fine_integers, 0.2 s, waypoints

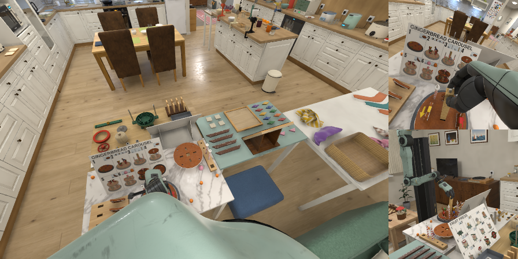R 47 437 220, -27 8 -96, 44 90 -5, 17, tips 19 37 148, 31 74 150, 8 72 150, -14 51 67. Base. Head 54 50. Camera 75 64 1038, 38 52 -77, 81 -59 0
4736,43706,22017,-6500,-27860,-225,1711,1902,3667,14835,3135,7357,14962,768,7219,14979,-1367,5144,6688,0,0,0,9380,8733

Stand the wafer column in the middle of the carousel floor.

5465,42308,21780,-6290,-27394,-990,214,1985,4921,14458,3009,6693,14763,727,6543,14695,-1365,5149,6680,-1,-6,-1,9375,8732
